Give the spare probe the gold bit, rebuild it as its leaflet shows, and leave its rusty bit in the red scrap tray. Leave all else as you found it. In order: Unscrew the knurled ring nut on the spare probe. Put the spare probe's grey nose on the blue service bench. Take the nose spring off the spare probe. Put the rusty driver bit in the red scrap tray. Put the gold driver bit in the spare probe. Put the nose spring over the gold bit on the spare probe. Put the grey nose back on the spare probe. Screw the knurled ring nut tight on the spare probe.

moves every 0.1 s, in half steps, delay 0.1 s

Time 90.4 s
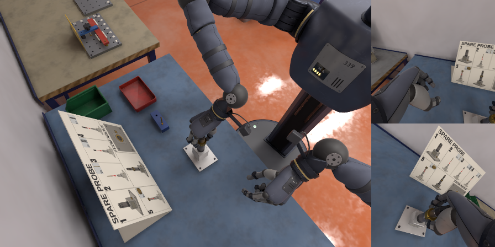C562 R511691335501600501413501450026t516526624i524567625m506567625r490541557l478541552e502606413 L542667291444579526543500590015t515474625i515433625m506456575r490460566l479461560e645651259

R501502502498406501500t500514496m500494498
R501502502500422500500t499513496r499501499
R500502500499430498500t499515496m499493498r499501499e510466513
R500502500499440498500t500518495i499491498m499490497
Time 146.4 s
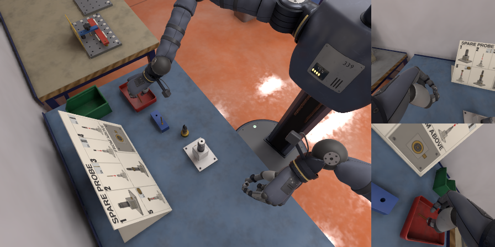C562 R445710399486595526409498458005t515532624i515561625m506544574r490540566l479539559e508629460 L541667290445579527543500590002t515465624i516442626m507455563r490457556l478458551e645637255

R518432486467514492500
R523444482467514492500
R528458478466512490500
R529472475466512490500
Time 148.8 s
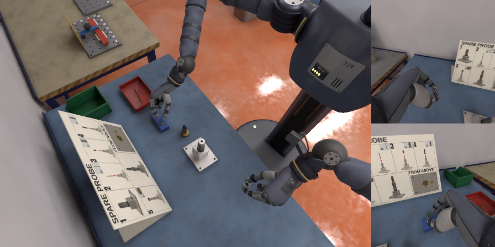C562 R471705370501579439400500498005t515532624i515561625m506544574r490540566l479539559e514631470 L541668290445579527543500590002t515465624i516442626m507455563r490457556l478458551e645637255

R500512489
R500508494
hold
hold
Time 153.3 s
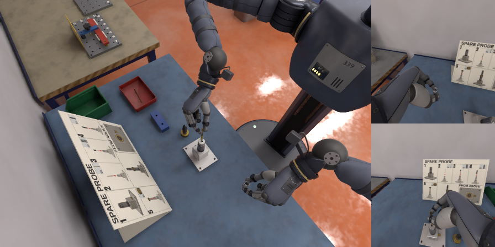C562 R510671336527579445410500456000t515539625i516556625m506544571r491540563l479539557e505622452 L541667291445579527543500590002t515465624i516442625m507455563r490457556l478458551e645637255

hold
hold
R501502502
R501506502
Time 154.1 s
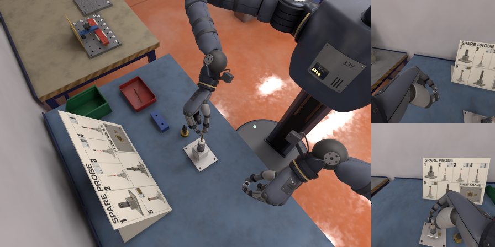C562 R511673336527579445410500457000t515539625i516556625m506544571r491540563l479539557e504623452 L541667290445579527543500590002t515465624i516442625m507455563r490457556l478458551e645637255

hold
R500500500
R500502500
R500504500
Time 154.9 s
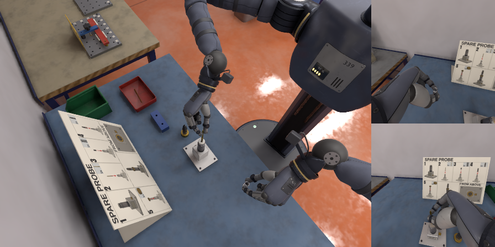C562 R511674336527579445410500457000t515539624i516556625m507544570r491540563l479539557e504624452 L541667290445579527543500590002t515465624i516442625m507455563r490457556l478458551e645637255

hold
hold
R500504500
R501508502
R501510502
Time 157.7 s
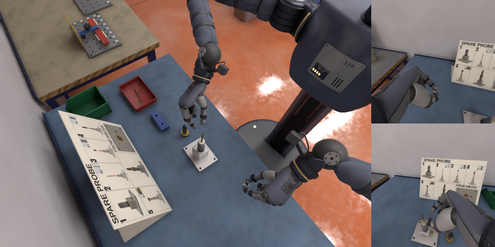C562 R507673344527582449413498451006t515532624i515562625m507544574r491540566l478539560e508623461 L541667291445579527543500590002t515465624i516442625m507455563r490457556l478458551e645637255

R480514521517472515500 L460500555497500499500
R479514522515472515500 L451500570
R481512523516472517500e503488501 L450498574499500498500
R483512522516472517500 L452498574498500496500
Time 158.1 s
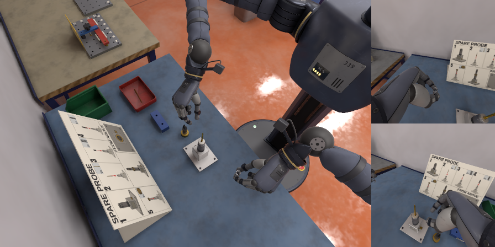C562 R503675348527589463424496436006t515532624i515562625m507544574r491540566l478539560e509622463 L536667298445580526543500590002t515465624i516442625m507455563r490457556l478458551e632638258

R484512519516472517500 L454498573
R484514519518472517500 L453498571499500498500
R486516519518472517500 L453498571499500498500
R487518516516474517500 L452498572499500498500
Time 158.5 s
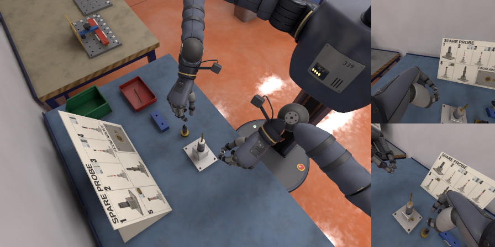C562 R499678354521596479439496421006t515532624i515562625m507544574r491540566l478539560e510620463 L525667314447581525543500590002t515465624i516442625m506455563r490457556l478458551e613638267

R489524515516476517500 L455498568499500498500
R494550511515484522500 L467500552
R497572508515494526500 L479504534
R502554504510500520500 L484506524t501488496i502510497
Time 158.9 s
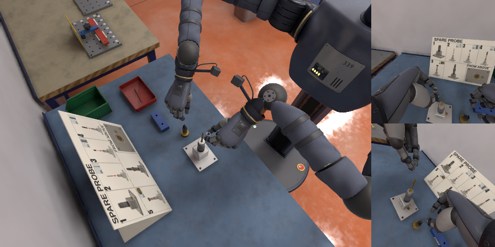C562 R495685358508600496456500410006t515532624i515562625m507544574r491540566l478539560e508620460 L515667330448582525543500590002t515465624i516442625m507455563r490457556l478458551e599637277

L487506521
L491504515
hold
hold
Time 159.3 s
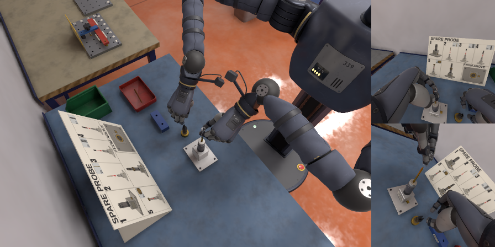C562 R495692359500600500456500410006t515532624i515562625m507544574r491540566l478539560e507622458 L512668334448582525543500590002t515465624i517441626m506455563r490457556l478458551e595638281

hold
hold
hold
R500500500t500499500i500502500
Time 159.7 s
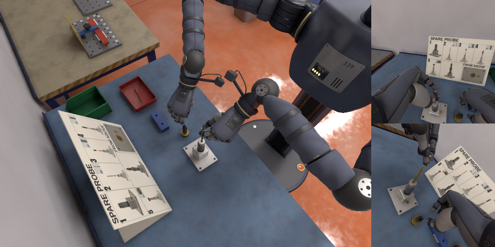C562 R495692359500600500456500410006t515532624i515562625m507544574r491540566l478539560e507622458 L512668335448582525543500590002t515465624i517441626m506455563r490457556l478458551e595638281

Rt499490502i500513502m499501511
Rt499474502i503528502m498513533
Rt500463500i505535500m497536547
Rt501466497i505528498m500553537
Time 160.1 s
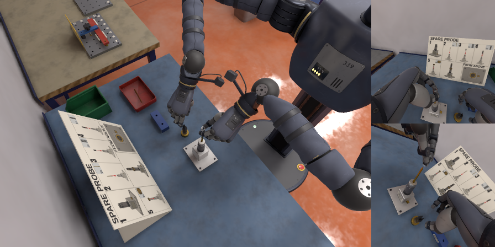C562 R495692359500600500456500410035t514515627i517582628m505549598r491540566l478539560e507622458 L512668335448582525543500590002t515465624i517441626m506455563r490457556l478458551e595638281

Ri506517496m502545516
Rm502530503
Rm501514500
hold
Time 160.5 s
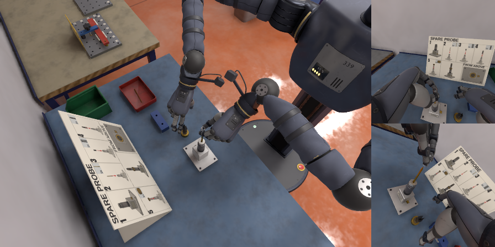C562 R495692359500600500456500410096t515488623i523602626m506603626r491540566l478539560e507622458 L512668335448582525543500590002t515465624i517441626m506455563r490457556l478458551e595638281

hold
hold
R500504500t500512502i500495500m500493500 L503504501497500499500
R500506500t500516502i500491500m500488500e498492496 L503510501
R500508500t500515501m500489500e498494496 L503514501497500499500
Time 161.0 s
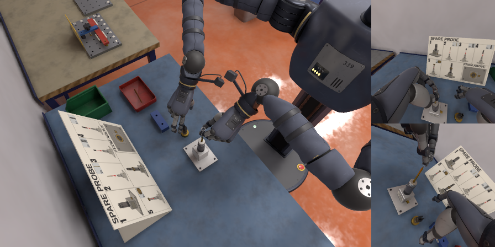C562 R495693359500600500456500410091t515494624i523597627m506602626r491540566l478539560e507622458 L512669335448582524543501590002t515465624i517441626m506455563r490457556l478458551e595638281

R500506500t500510500i501496498m500489500 L502520499
R500508500t500509500i501494499m500488500 L500532500
R500508500t500504500i500490500m500489500 L500542500
R500508500t500504500i500496500m500495500 L500548500
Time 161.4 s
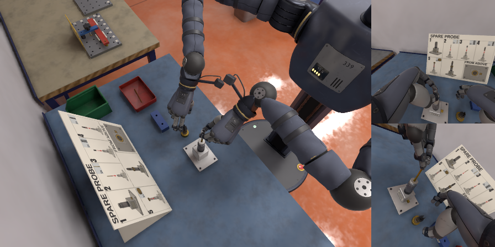C562 R495694359500600500456500410064t515509625i524589626m506587626r491540566l478539560e507621457 L512674335449583524543501590002t515465624i517441626m506455563r490457556l478458551e595640282

R500506500i500496500m500497500 L501550497
R500508500t500501500i500500499 L502542499
R500508500t500506499i500497500m500495499r499500498l501500498 L502530499
R501508502t500500499i500499500m500499500r499500500l501500500 L501522502
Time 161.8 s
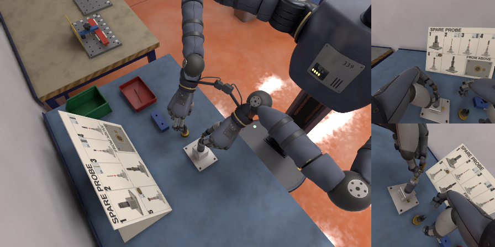C562 R495696359500600500456500410057t515511625i524583625m506582626r491540566l478539559e507622457 L512684335449583523543501590002t515465624i517441626m506455563r490457556l478458551e596645282

R501506502m500501500r500500501 L500514500
R500504500l500500501 L500506500
hold
Lt502489497i501512496
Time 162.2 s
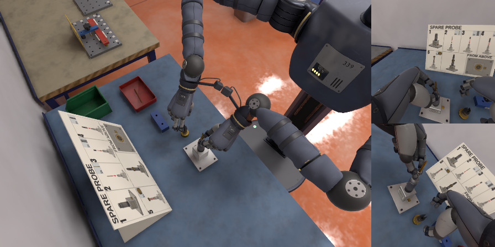C562 R495697359500600500456500410056t515512624i524583625m506582625r490540566l479539559e506622457 L512687335449583524543501590002t515465624i517441626m506455563r490457556l478458551e596646282

hold
Lt502492497i501509497
Lt500497499i501503499
Lt499501500i501499500
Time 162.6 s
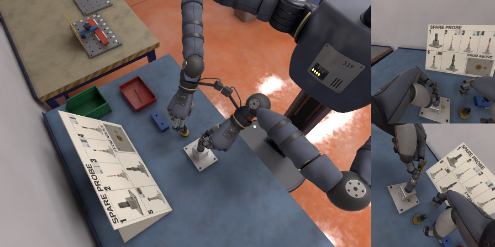C562 R495697359500600500456500410056t515511624i524583625m506582625r490540566l479539560e506622457 L512687335449583523543501590002t517465624i516441626m506455563r490457556l478458551e596646282

Lt499502500i500497500
Lt499503500i499497500
Lt500504500i500496500
Lt499505500i499494500m500502503r500502504l500501502
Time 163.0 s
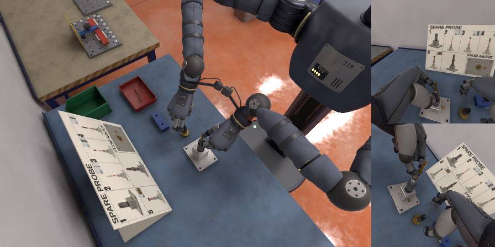C562 R495697359500600500456500410056t515511624i524583625m506582625r490540566l479539560e506622457 L512687335449583523543501590007t516468624i516438626m506455563r490457556l478458551e596646282

Lt500504500m500501503r500501504l501502505
Lt500503500i499498500m500502508r500502507l500501504
Lm500500508r500500504
R502502499500498500500t500505501i500496500m500496500 L502498499r500500503l500500502
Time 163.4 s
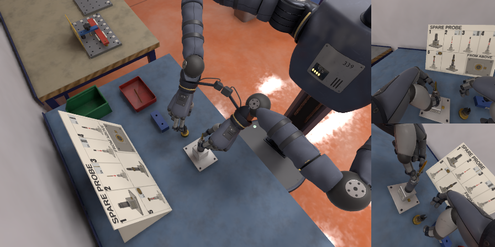C562 R495697359500600500456500410056t515511624i524583625m506582625r490540566l479539560e506622457 L512687335449583523543501590013t515473624i515433626m507457569r490459562l478460556e596646282

R502522499500494500500t500511501i500489500m500489500 L507488497m500500502r500500502
R500542500500490500500t500505500i500498500m500498500r500500499 L517474493m500500502r500500502
R500546500500490500500i500498500m500498500r499500500 L531452485r500500502l500500502
R500538500t500500499i500499500m500499500 L542440472r500500502
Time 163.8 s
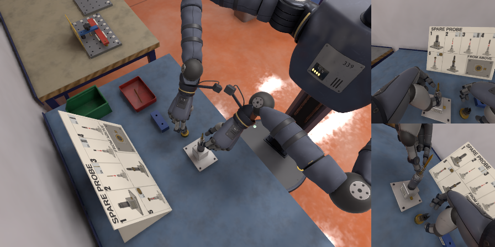C562 R495702359500600500460500408041t515519625i524575626m506575626r490540566l479539560e506624456 L514684334449583523543501590013t515473624i515433626m507457573r490459564l478460557e597645281

R502534499t500505499i500495499m500495499r500500499l500500499 L550446447501500502500r500501501
R502532499t500502500i500497500m500497500r501500500l501500500 L553462424r500501501l501500501
R502532499m500499500l501500500 L553474409503500503500
R502530499t500504500i500498500m500498500r500500499l500500499 L552482405503500503500l501501501
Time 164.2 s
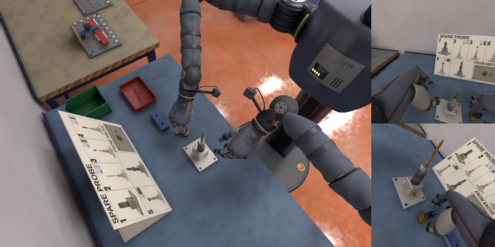C562 R495711359500600500462500408038t515521624i524573625m506573625r490540566l479539559e505627454 L525672321447582524543501590013t515473624i515433626m507457574r490460566l478460559e607639270

R500520500t500500501i500499500m500499500r499500500l500500501 L551486403503500503500
Rt500504500i500497500m500497500l500500499 L549484404502500504500
Rt500499500i500501500m501500500r500500501l500500501 L550486406502500504500
Rt499500500i500499500 L548486411503500503500
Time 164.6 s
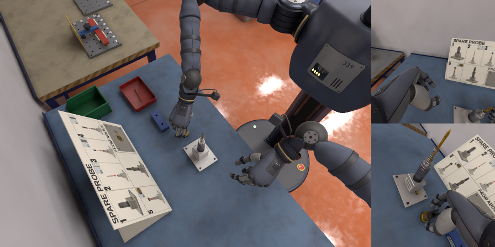C562 R495714359500600500462500408034t515523624i524571625m506571625r490540566l479539559e504629452 L536669300445580525543501590013t515473624i515433626m507457574r490460566l479461560e631637258

L531490444
hold
Rm499499500 L498500501
hold
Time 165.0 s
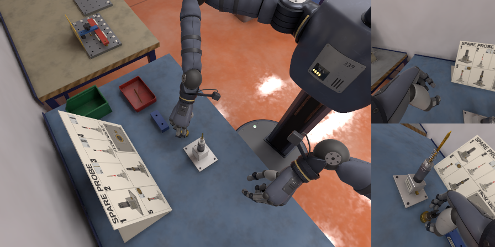C562 R495714358500600500462500408035t515522624i524571625m507572625r490540566l479539560e504629453 L542667290445579527543500590013t515473624i515433626m507457574r490460566l479461560e646635255

hold
hold
R502498499
L500500500
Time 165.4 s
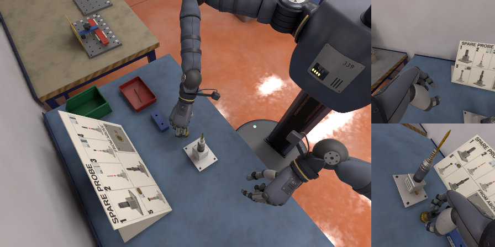C562 R495714359500600500462500408034t515522624i524571625m506571625r490540566l479539560e504629453 L541667290445579526543500590013t515473624i515433626m507457574r490460566l479461560e645635255

hold
hold
hold
Rt500504500i500496500m500496500
Rt500505500i500495500m500495500
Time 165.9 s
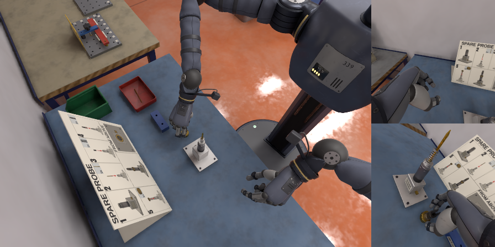C562 R495714359500600500462500408034t515522624i524571625m506571625r490540566l479539560e505629453 L541667290445579526543500590013t515473624i515433626m507457574r490460566l479461560e645635255

Rt500505500i500495500m500495500 L500500500
Ri500499500m500499500
Rt501508498i500496499m500496499r500501498l500500498
R502500499t500503500i500498500m500499500r500501500l501500500
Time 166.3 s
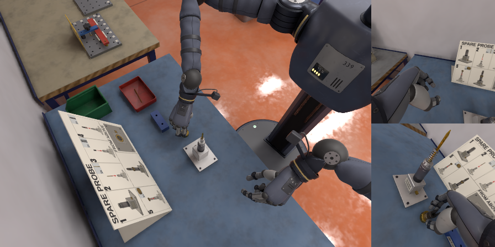C562 R495714359500600500462500408024t515527624i524566625m506566625r490540566l479539560e505629453 L541667290445579526543500590013t515473624i515433626m507457574r490460566l479461560e646635255

Rt501506498i500496499m500496499r500500498l500500498
Rt501510497i499495499m500495498r500500497l501500497
Rt501516495i499492498m500492497l501500497
Ri499492498r500500497l501501497
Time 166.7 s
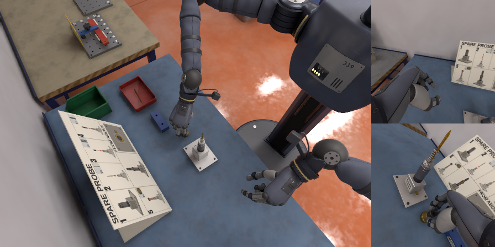C562 R495714359500600500462500408014t516533623i524563625m506562624r490540564l479539558e504629453 L541667290445579526543500590013t515473624i515433626m507457574r490460566l479461560e646635255

Rm500493498r500500497
Ri499492498l500500498
R500498500t501513496r500500497l500500498
R500492500t501514496m500493498l500500498
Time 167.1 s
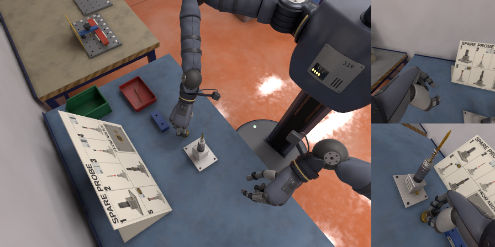C562 R495714359500600500462500408012t515534623i524561625m506561624r490540560l479540554e504629453 L541667290445579526543500590013t515473624i515433626m507457574r490460566l479461560e646635255

R500482500
R500466500i498492497m500492497r499501498l500501498e501480508
R500448500e506474510
R500422500e510468520
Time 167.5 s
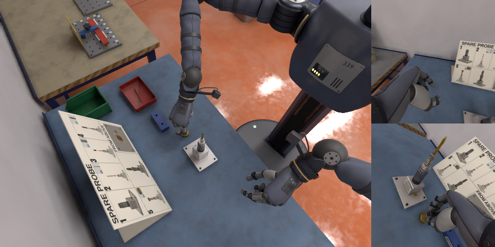C562 R495710359500600500462500408012t515534623i524561625m506561625r490540558l479540552e505627454 L541667290445579526543500590013t515473624i515433626m507457574r490460566l479461560e646635255

R502402499t502515495r500502499l500501499e512466525
R502392499
R500392500
R500394500
